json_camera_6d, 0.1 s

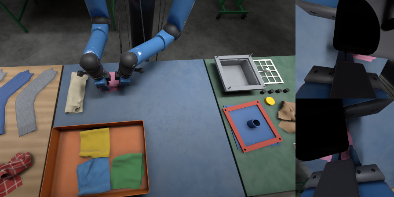R -233 -71 752, 2 34 94, 15 93 -34, 29. L -151 -80 767, -31 37 88, -14 -93 34, 8. Base. Camera 704, 6 -39 -92
{"right": {"position": [-0.233, -0.071, 0.752], "rotation": [0.989, -0.144, 0.033, 0.146, 0.928, -0.343], "gripper": 0.029}, "left": {"position": [-0.151, -0.080, 0.767], "rotation": [-0.941, 0.019, -0.338, -0.142, -0.929, 0.342], "gripper": 0.008}, "base": [0.000, 0.000, 0.000]}

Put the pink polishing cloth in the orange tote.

{"right": {"position": [-0.232, -0.070, 0.750], "rotation": [0.989, -0.145, 0.029, 0.146, 0.929, -0.339], "gripper": 0.047}, "left": {"position": [-0.151, -0.080, 0.767], "rotation": [-0.941, 0.020, -0.338, -0.142, -0.929, 0.342], "gripper": 0.004}, "base": [0.000, 0.000, 0.000]}
